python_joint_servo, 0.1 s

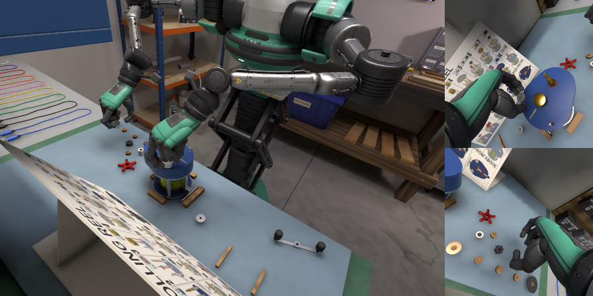R joints 89 65 -109 115 39 -52 73, 492 -234 93, 1 0 -100, 100 -1 1, 19, tips 17 24 106, 17 71 107, 7 43 74, -10 40 66, -21 39 59. L joints 86 37 -93 96 57 -53 43, 559 51 156, 1 0 -100, -90 44 -1, 25, tips 14 -26 124, 24 -67 126, 6 -66 125, -10 -41 58, -22 -41 52. Torso joints 292. Base. Camera 857 358 525, -70 -38 -60, -56 82 12
right.servo_j([1.549, 1.132, -1.903, 2.009, 0.672, -0.906, 1.273])
right.gripper.move(0.019)
right.move_thumb(0.017, 0.024, 0.106)
right.move_index(0.017, 0.071, 0.107)
right.move_middle(0.007, 0.043, 0.074)
right.move_ring(-0.010, 0.040, 0.066)
right.move_little(-0.021, 0.039, 0.059)
left.servo_j([1.499, 0.652, -1.619, 1.677, 1.000, -0.925, 0.753])
left.gripper.move(0.025)
left.move_thumb(0.014, -0.026, 0.124)
left.move_index(0.024, -0.067, 0.126)
left.move_middle(0.006, -0.066, 0.125)
left.move_ring(-0.010, -0.041, 0.058)
left.move_little(-0.022, -0.041, 0.052)
torso.move(0.292)
base.move(0.000, 0.000, 0.000)

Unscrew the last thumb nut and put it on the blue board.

right.servo_j([1.550, 1.133, -1.902, 2.010, 0.673, -0.907, 1.273])
right.gripper.move(0.018)
right.move_thumb(0.017, 0.024, 0.107)
right.move_index(0.017, 0.070, 0.108)
right.move_little(-0.021, 0.039, 0.060)
left.servo_j([1.496, 0.673, -1.603, 1.576, 1.365, -0.787, 0.141])
left.gripper.move(0.026)
left.move_ring(-0.010, -0.040, 0.063)
left.move_little(-0.021, -0.040, 0.057)
